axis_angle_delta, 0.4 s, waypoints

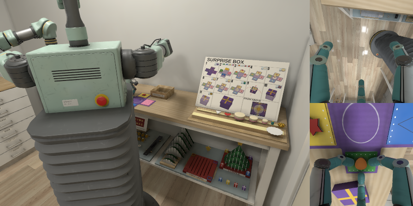R 515 -93 828, 2 2 -100, -39 92 1, 38, tips 0 -27 132, 23 13 133, -23 13 133. L 439 267 1056, 0 0 -100, 0 -100 0, 142, tips 0 82 147, 71 -41 147, -71 -41 147. Base. Camera -653 -199 1342, 89 -6 -44, -9 -99 -4

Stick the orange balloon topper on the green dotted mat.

right position: 0.0 0.0 0.3; gripper: 3.4; thumb: 0.0 0.5 0.0; index: -0.3 -0.2 0.0; middle: 0.3 -0.2 0.0
left position: 0.0 0.0 0.0; rotation: 0.99 -0.10 -0.07 0.1
base: 0.0 0.0 0.0
